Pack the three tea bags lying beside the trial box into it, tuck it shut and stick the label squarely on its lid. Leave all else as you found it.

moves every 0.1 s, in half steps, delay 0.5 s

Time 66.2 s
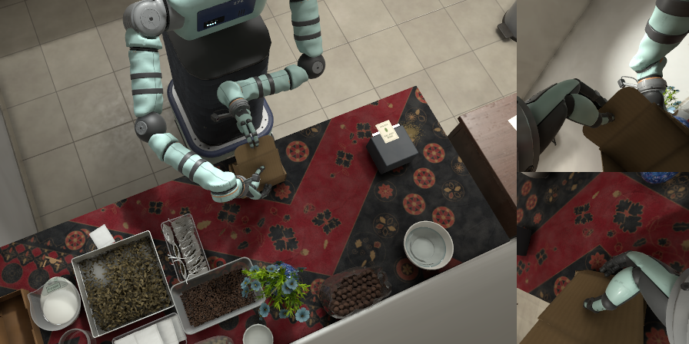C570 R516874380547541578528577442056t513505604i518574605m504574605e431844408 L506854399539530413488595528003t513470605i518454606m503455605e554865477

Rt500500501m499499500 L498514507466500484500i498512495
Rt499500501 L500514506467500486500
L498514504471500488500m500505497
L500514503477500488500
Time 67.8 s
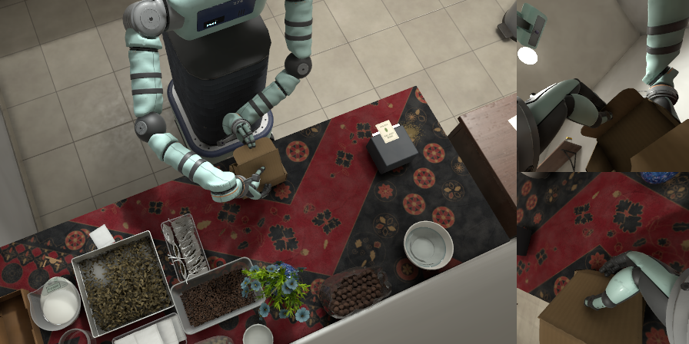C570 R516874380547541578528577442054t513507605i518573605m504574605e431844408 L504864401539476411510597478000t512467603i514458605m503457604e544870479

Rm499498499
L501498502
hold
Lt502482493i502511495m501504499
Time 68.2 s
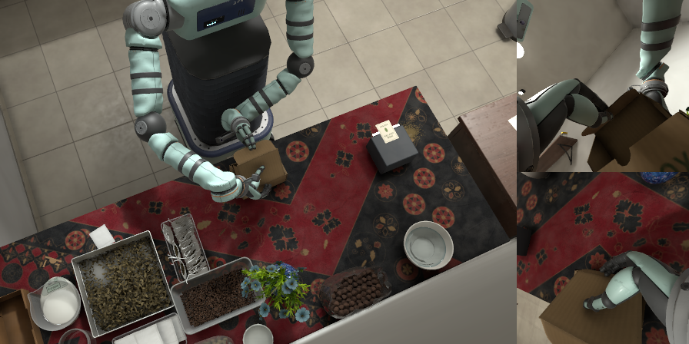C570 R516874380547541578528577442057t513505605i518574605m504575605e431844408 L505866401540486409506599487000t512468604i514458605m503457604e545869479

Lt502483493
Rm499497500 L501502502504498502500t501492497i501506497m500502499
R501496504496500498500 L500510506510494505500t500500499i500499500m499500500
R501496504495500497500 L500518506514494507500t500501500m500499500
L503520503514498507500t500501500i500498501m500498500
Rm500497501 L504518499515500508500i499498500m500498499
L506514495516500510500t500501499i499497499m500498499
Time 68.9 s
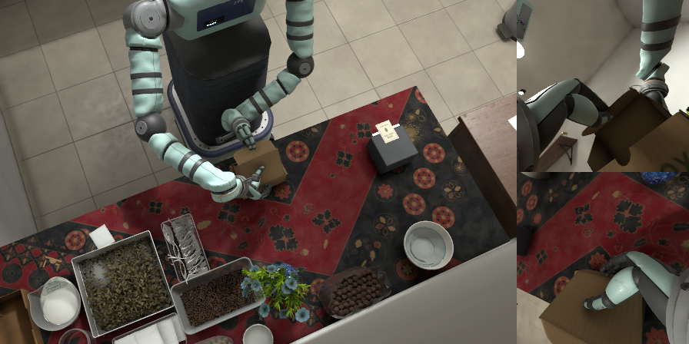C570 R516874380547541578528577442057t513505605i518574605m503575605e431844408 L505867401540486410506599487000t512468604i514458604m504457604e545869479

L506512492518500509500t501502499i500494499m500497499
R501498504 L507510489514500507500i503494499m500497499
R501498504497500500500 L507506489515500508500i504495500m501499500
R500498506493500498500 L506502492522500510500t501496499i504498500m501500500
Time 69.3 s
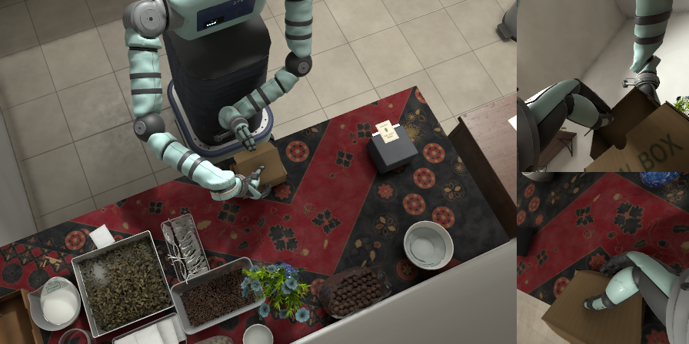C570 R516874380548542577529575440057t513505605i518574605m503574605e430844408 L505871402543496410502600497006t512473605i514455605m503453605e544871481

R499498508490500495500 L505498496527500514500t502487497i502507499m501504499
R499498508489500493500m500498499 L503496500530500514500t503475491i500516495m500509497e514496498
R498498510486500493500 L500494503531500515500t504468483i499523490m500512495
R498498510482500491500 L498492504534500519500t503478488i499515492
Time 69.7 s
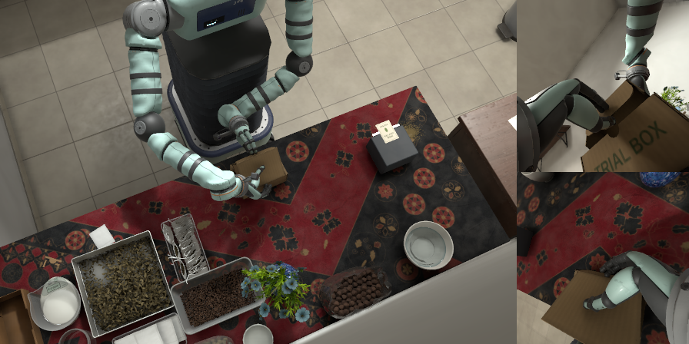C570 R516874380548543577529575440056t513505605i518574605m503574606e430844408 L506874400543509410496600508017t512477604i515448604m503446605e544872482

R496500508481500490500m501499500 L498492507534500516500t500514505i500493502m500494503
R496502508481500490500t499500499m501500500 L498494510530500514500t501516506e501502502
R498502510481500493500m500502500 L498498510524500513500i501494502
R499502508481500493500t497501499 L498498507519500510500i501496502m500496502
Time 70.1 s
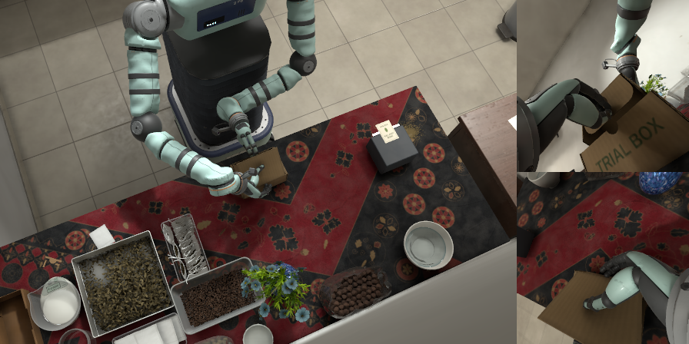C570 R516874380550547573532568434056t513505605i518574605m503573605e427846409 L506875399541533415486595530000t514461600i518455603m504452603e548871482

R498502507482500491500 L498500507514500507500i501497501
R496502508481500490500t496502500 L499502508510498505500i501498501m500496501
R498504507486500493500t495502500 L500502506507498502500
R500502506495500497500t494502500 L500500503503500500500m500496501
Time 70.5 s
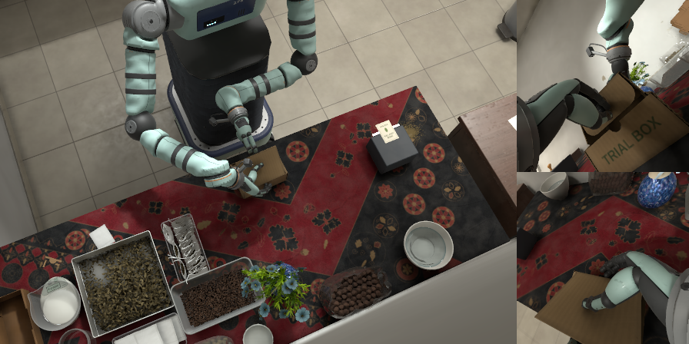C570 R515875382553553566536556425056t515504605i518574605m504572605e422850412 L505876401535557426475582552006t513469603i517450604m503450604e549872484

hold
Rt493502500 Li500499500m500495501
Rt493502500 Li500498500m500494502
R503502503497500500500t492502500 L503488513t500506500i499492500m500488501
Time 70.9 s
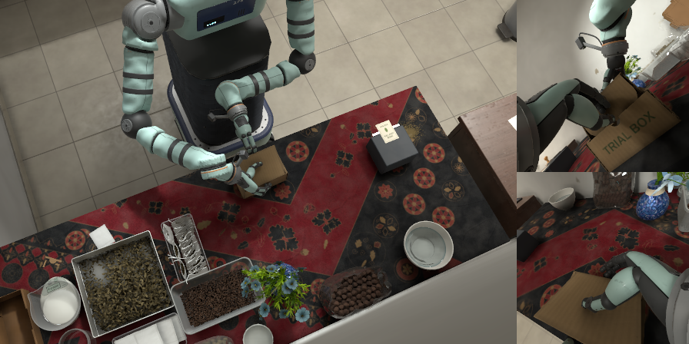C570 R514876382557558558539543419057t516504604i518574605m503573605e418854415 L504877402533566433471575560012t513474604i518448605m504450605e547873485

R505502503496500498500 L504474533t500512500i499487500m500481501
R504500505492500496500 L530470548501500502500t500516500i500482499m500478499e532508525
R499500508484500493500 L566472554i500489499m500490499e566504538
R499504508479500491500 L597478549504500502500i500495500m500498500e588496549
R498506507479500491500t498501500 L613484544505500503500m500503500e600486554
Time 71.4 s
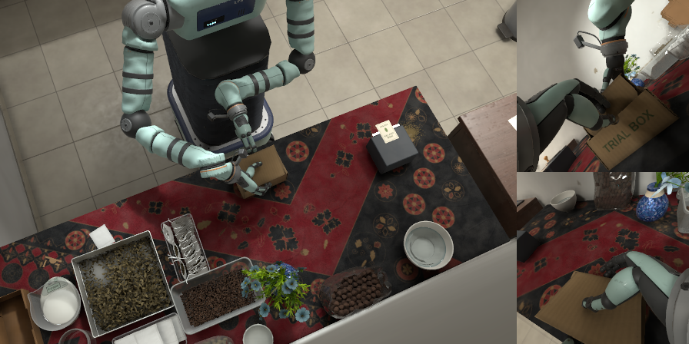C570 R514876383558558558540542418056t515505604i518574605m503573605e418855416 L504877403532567433471574560013t513474604i518447605m504449604e547873485

R498508507481500490500t499501500 L617486540504500502500i500501500e606474560
R500508506482500491500t500501500 L617486540506500500500i500501500e604460564
R498506504485500492500t501501500 L617486540507500502500e603446570
R498504504486500493500t501501500 L617486540505500503500e599434574
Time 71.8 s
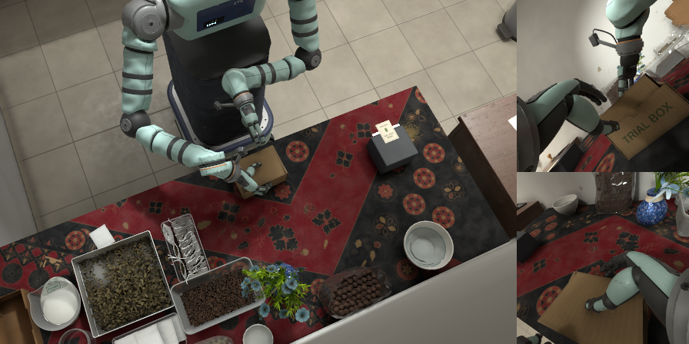C570 R515877383559560553541535416055t510506604i518574605m503573605e417857418 L511872412531568434471573561047t513488604i518430605m504427605e555875491

R500504506488500495500t501500500 L617486540504500502500e591418577
R500502506490500495500t501500500 L616486538504500502500e583402579
R500500503t501500500 L616486538507500502500e573388580
L616486538507498502500e557378577
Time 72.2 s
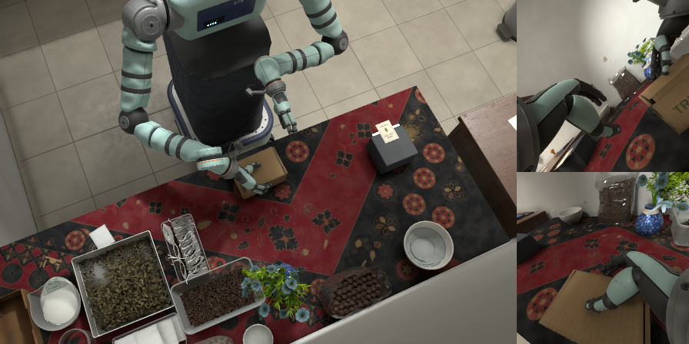C570 R515879384563563544543519412056t509505604i518574605m503573605e414862423 L537869421529572437470570565048t513491604i518430605m504430605e578869505

R502488499 L615488537504498502500e539374571
R502468493 L613488535504500502500
R502458477495500497500 L605494529506500500500
R501458460486500493500 L595502519
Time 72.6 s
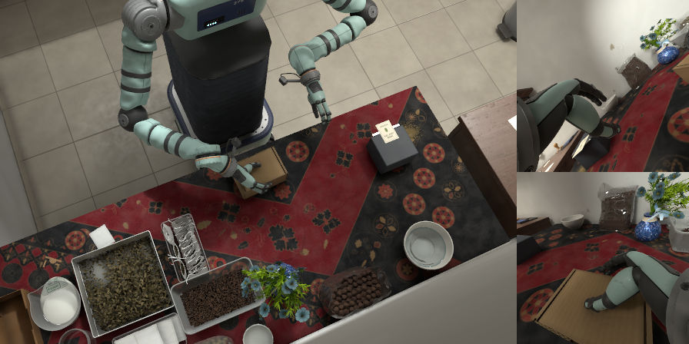C570 R514880384566564539544509410055t512506605i518574605m503573605e413865426 L563867429527575439469566568048t513491604i518430605m504430605e599851523

R499462449481500490500 L576506509
R496466443478500490500 L554504505
R496472449481502490500 L532502504
R496480464485502492500
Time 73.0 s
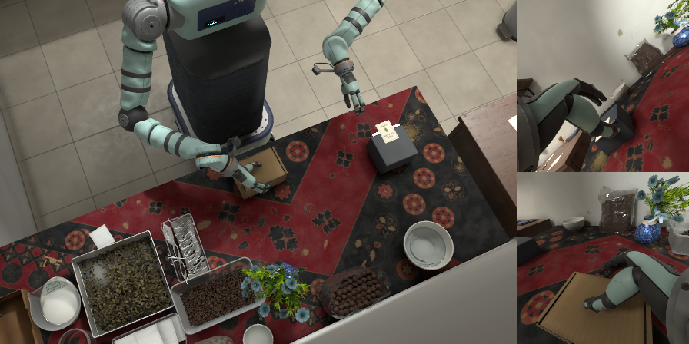C570 R515877383566564539543509410056t512505605i518574605m503573605e413864425 L589865437525578442468563571048t513491604i518430605m504430605e609823539

R496486480490500495500
R496492493496500498500
hold
hold
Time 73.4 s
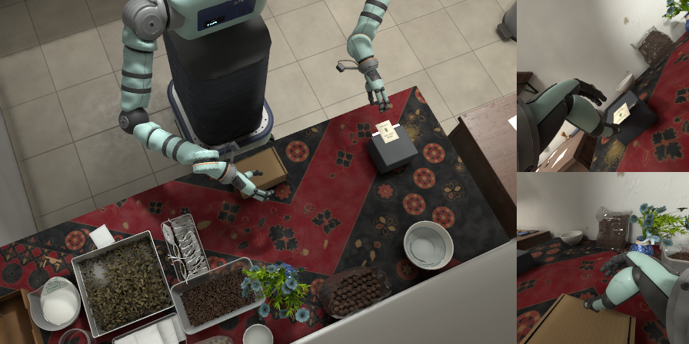C570 R515869372570564530544494410056t512505605i518574605m503573605e415860421 L606866439525579444468562572048t513491604i518430605m504430605e609812544

hold
hold
L496496501
L494496500
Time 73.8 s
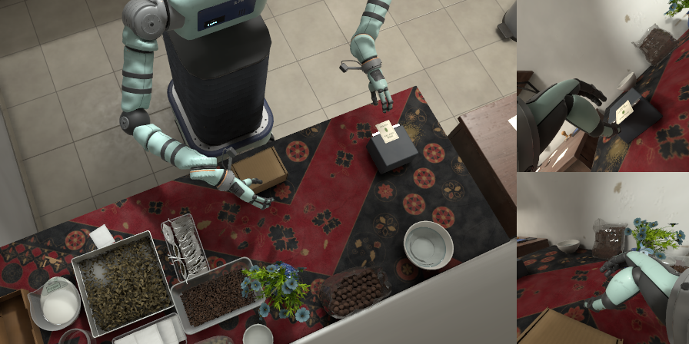C570 R515867366573564526543486411056t512505605i518574605m503573605e416859420 L608866439525579444468562572048t513491604i518430605m504430605e609812545

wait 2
L498500501t500499500
L502514496492500496500t500495500i500505500m500505500e499532493
L504528489482500491500e496562493
L506536485477500491500t500495500i500505500m500505500e490582495
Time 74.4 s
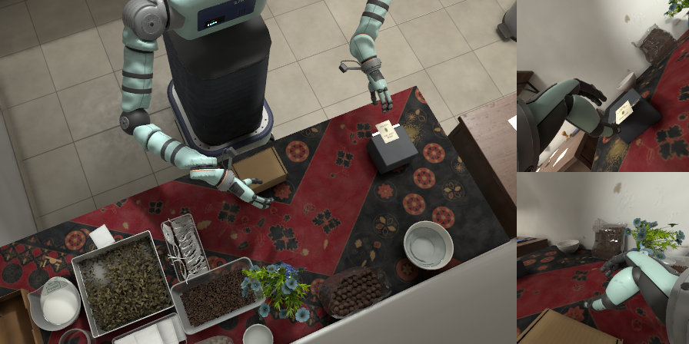C570 R515867366573564525543486411056t512505605i518574605m503573605e416860420 L607866439525579444468562572048t513491604i518430605m504430605e609812544

L507536484475500489500t500496500i500505500m500505500e485586494
L507530484477500488500t500496500i500505500m500505500e484576490
L507522481481500490500t500496500i500505500m500505500
L507512481488500495500t500496500i500505500m500505500
